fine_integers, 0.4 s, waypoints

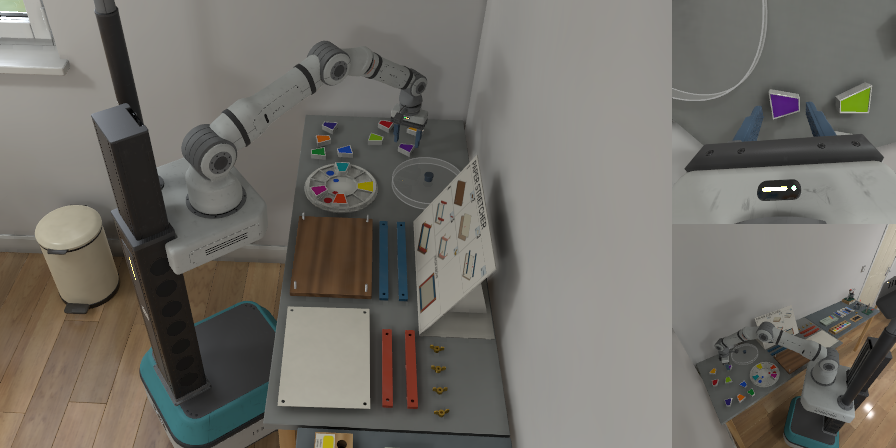R 766 41 48, 0 0 -100, -53 85 0, 62. Base. Camera -451 -1340 1414, 41 60 -69, 83 -55 1
76626,4109,4777,-8690,30165,6,6172,0,0,0

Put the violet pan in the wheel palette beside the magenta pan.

76708,4297,2349,-8680,30146,-1,6172,-24,0,0
